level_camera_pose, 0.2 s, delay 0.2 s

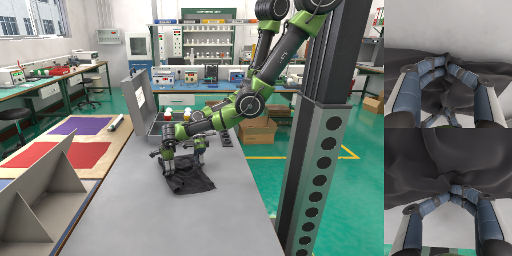R 35 620 993, 0 100 0, -21 0 98, 0, tips 0 -5 136, 12 11 141, -12 11 141. L -118 619 935, 0 100 0, -38 0 92, 2, tips 0 7 137, 12 -12 142, -12 -11 141. Base. Camera 634, 0 39 92, 100 1 0
R509655498500600500479500598000t500500500i500500500m500500500 L470655484500600500462500592002t500500500i500500500m500500500 B500500500

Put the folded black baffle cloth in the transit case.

R509655498500600500478500598016t500487508i500507504m500507504 L471655484500600500463500593018t500512507i500493504m500492505
